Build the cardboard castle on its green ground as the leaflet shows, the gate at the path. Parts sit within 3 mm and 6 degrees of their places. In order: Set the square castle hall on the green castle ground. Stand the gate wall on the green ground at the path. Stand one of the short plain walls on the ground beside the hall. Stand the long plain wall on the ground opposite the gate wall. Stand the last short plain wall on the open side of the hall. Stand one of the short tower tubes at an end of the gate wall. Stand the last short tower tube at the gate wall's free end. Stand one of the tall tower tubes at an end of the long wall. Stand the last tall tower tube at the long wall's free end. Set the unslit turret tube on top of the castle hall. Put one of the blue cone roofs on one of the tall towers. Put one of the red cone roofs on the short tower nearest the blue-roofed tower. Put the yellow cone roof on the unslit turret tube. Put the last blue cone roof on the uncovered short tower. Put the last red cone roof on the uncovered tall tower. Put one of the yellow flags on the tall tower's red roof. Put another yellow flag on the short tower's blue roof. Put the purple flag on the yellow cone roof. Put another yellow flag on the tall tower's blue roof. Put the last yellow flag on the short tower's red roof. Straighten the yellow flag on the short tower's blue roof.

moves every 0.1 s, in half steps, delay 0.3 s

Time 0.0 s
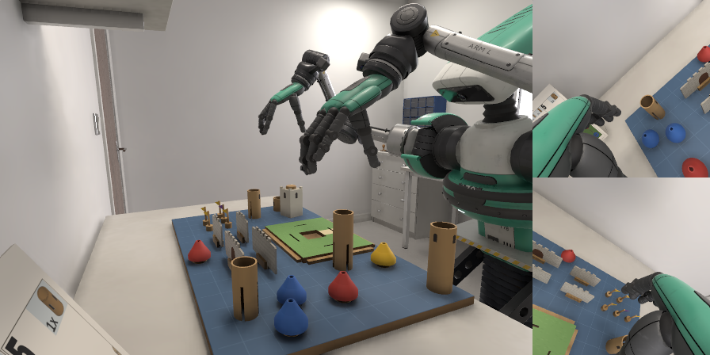C510 R512504485499600500403499478096t515488623i521606624m504606625r487607622l472604602e575506547 L530516378500600501597500523096t515512623i521394624m504394625r487393622l472396602e607507329

hold
B500497500
B500488499
R500500503 B501476499
B501464498
B501455498
L499498509 B501448498
B502445498
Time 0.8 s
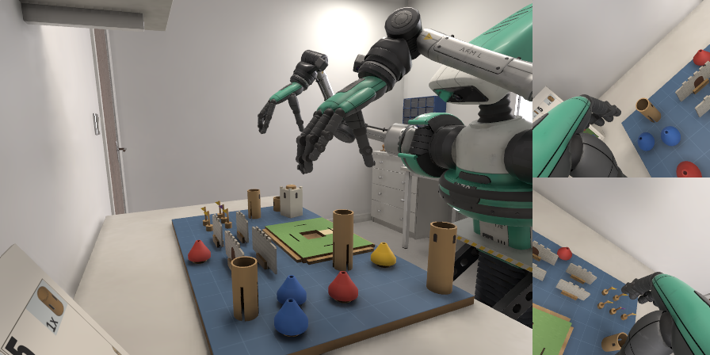C510 R511503491499600501403499478096t515488623i521606624m504606625r487607622l472604602e574506552 L528517383500600501597500523096t515512623i521394624m504394625r487393622l472396602e605507334

B502444497
B501447497
B501452498
B501459498
B501468498
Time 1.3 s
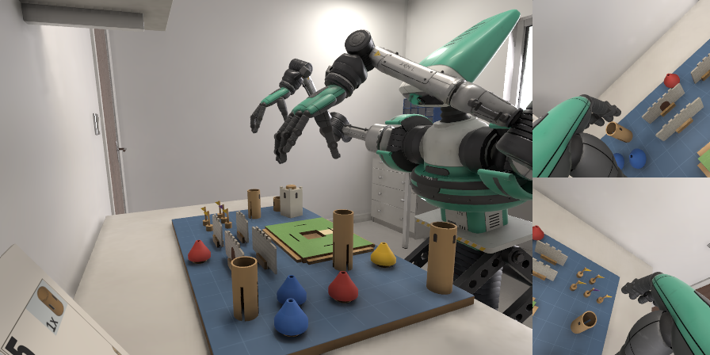C510 R504504521499600500402499479096t515488623i521606624m504606625r487607622l472604602e568506579 L520516414500600501597500522096t515512623i521394624m504394625r487393622l472396602e597507361

B500480499
B500492500
hold
hold
hold
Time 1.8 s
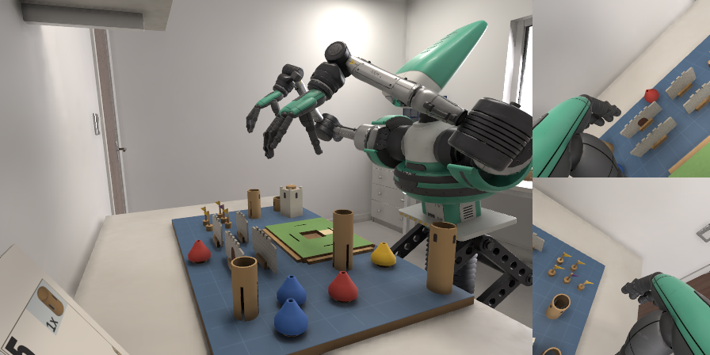C510 R500504540500600499402500479096t515488623i521606624m504606625r487607622l472604602e564506599 L515516432501600500598499522096t515512623i521394624m504394625r487393622l472396602e592507381

hold
hold
hold
hold
hold
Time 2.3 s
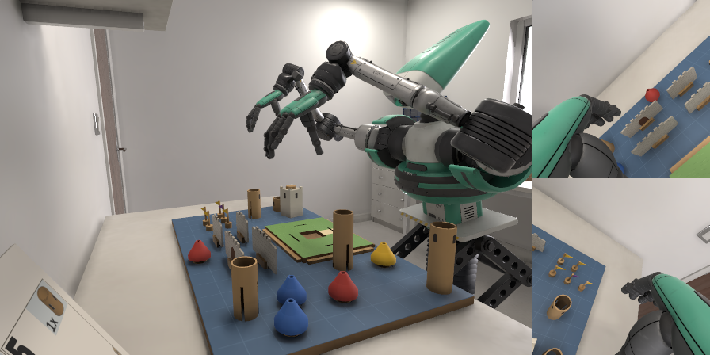C510 R500504539499600500402499479096t515488623i521606624m504606625r487607622l472604602e564506599 L515516431500600501598500522096t515512623i521394624m504394625r487393622l472396602e592507381

hold
hold
Lr500502500
Li501500500m501500500r500520501l501508504
Li502500500r501552487l503537506
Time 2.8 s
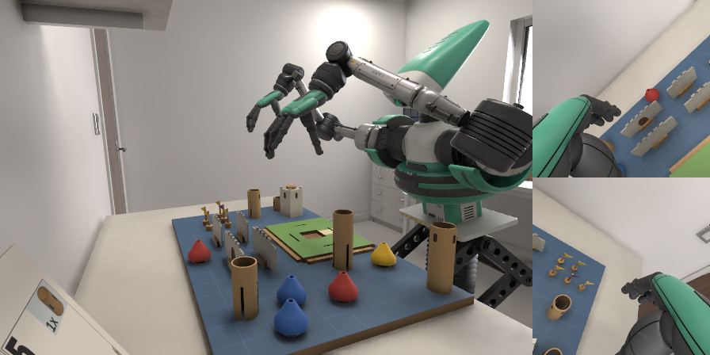C510 R500504539499600500402499479096t515488623i521606624m504606625r487607622l472604602e564506599 L515516431500600501598500522096t515512623i521394624m504394625r487393622l472396602e592507381

Lm502500500r502563458l507561486
Li502500500r502543447l506555457
Lr502516459l505528453
Lr501502485l501504471
Lr500500498l500499491
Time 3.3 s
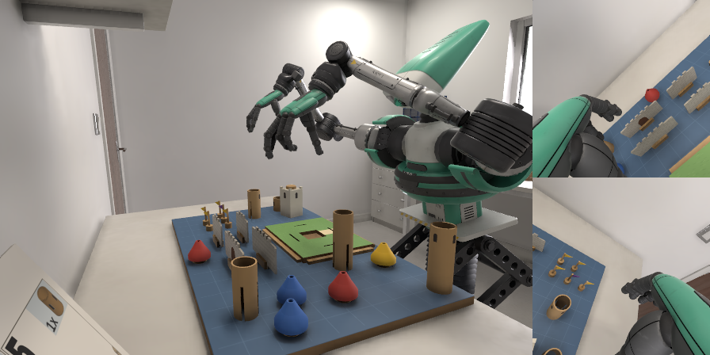C510 R500504539499600500402499479096t515488623i521606624m504606625r487607622l472604602e564506599 L515516431500600501598500522096t515512623i523395624m506394625r489455596l475447601e592507381

Lr500500498l500499497
Rr500499500 Lr500500498l500500498
Ri501500500m501500500r500480501l501492504 Lr500500498
Ri502500500m502500500r501448487l503463506 Lr500500498
Rr502437457l507439486
Ri502500500r502457447l507445457 Lr500499499
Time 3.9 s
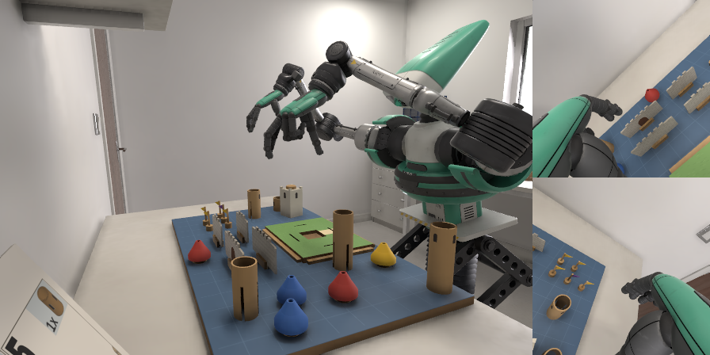C510 R500504539499600500402499479096t515488623i521606624m504606625r487606622l472604602e564506599 L515516431500600501598500522096t515512623i524395624m506394625r490461568l479461560e592507381

Rr502485460l505472453
Rr501498486l501496471
Rr500500498l500501493
Rr500500498l500500498
R500500497498500499500r500500498l500500498
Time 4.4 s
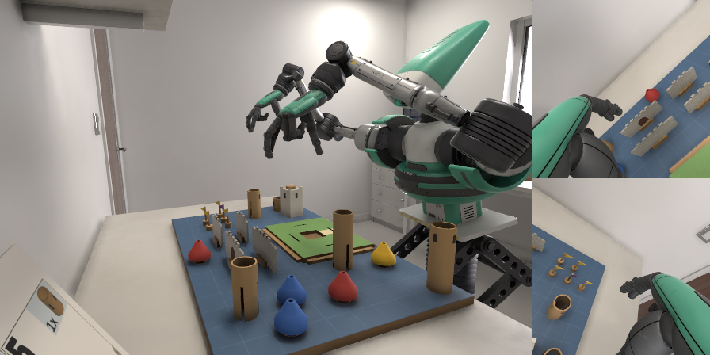C510 R500504539499600500402499479096t515488623i524605624m506606625r490540570l479538565e564506599 L515516431500600501598500522096t515512623i524395624m506394625r490460566l479461559e592507381

R499504492494500498500r500500498l500500498
R497510480490502497500r500500498
R497514470484504495500
R497518460477506494500e497504500
R495522452470506491500e500506503
R495524442462508487500e500510503
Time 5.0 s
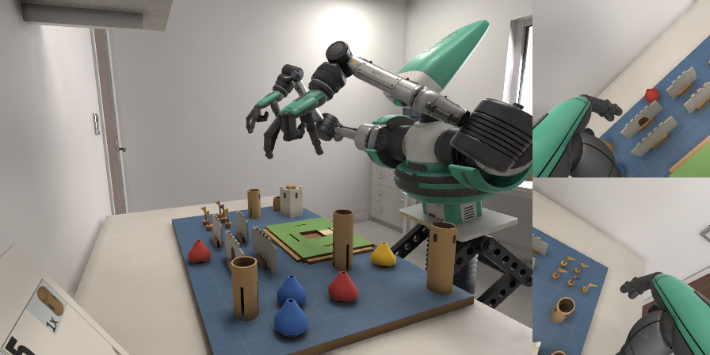C510 R500505537501600496402500480096t515488623i524605624m506606625r490540567l479539560e564507599 L515516431500600501598500522096t515512623i524395624m506394625r490460566l479461559e592507381

R497526436457512484500e499512502
R499526430452516478500e497514500
R501526424447518471500e497516500
R501526420441520465500e497518500
R503520421436524459500e499518502
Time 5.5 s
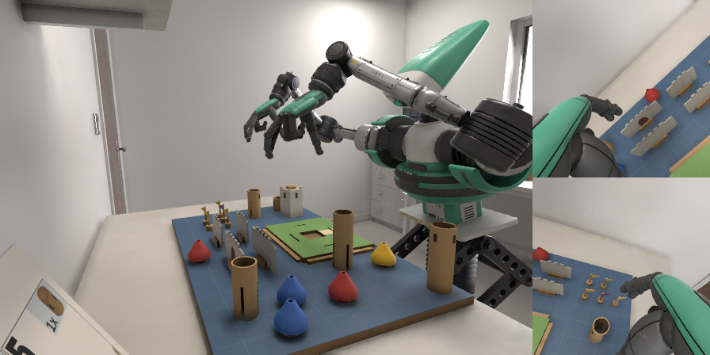C510 R499511521509594466401505486096t515488623i524605624m506606625r490540567l479539560e563509599 L515516431500600501598500522096t515512623i524395624m506394625r490460566l479461559e592507381

R502518425431530448500e499520502
R497512429427534440500e499522502
R491510437426536432500e500524503
R485510449425538423500e502526504
R477502464423542415500e504524505
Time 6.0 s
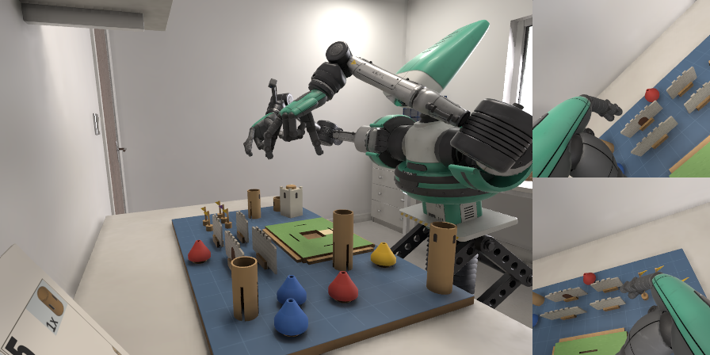C510 R500516498524555420407536496096t515488623i524605624m506606625r490540566l479539560e562514599 L515517431500600501598499522096t515512623i524395624m506394625r490460566l479461559e592507381

R475474480416542407500e507518507
R481430499412536404500e512506511
R488396521410526406500e517498515
R490386535410520406500e518494516
R487398542412516407500e518496516
